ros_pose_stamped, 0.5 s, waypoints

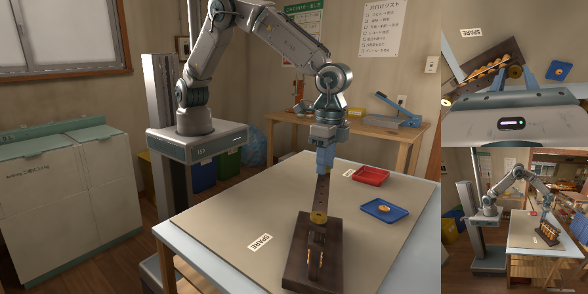R 631 -32 199, 0 -1 -100, -1 100 -1, 39. Base. Camera 901 -669 489, -68 66 -33, 70 71 -4
pose: {position: {x: 0.6314, y: -0.0322, z: 0.1991}, orientation: {x: -0.004, y: 1.000, z: -0.003, w: 0.001}}
gripper: {position: 0.0386}
base: {forward: 0.0000, left: 0.0000, turn_left: 0.000}

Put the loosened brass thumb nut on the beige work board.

pose: {position: {x: 0.6316, y: -0.0322, z: 0.1990}, orientation: {x: 0.565, y: 0.825, z: -0.003, w: 0.000}}
base: {forward: 0.0000, left: 0.0000, turn_left: -0.001}
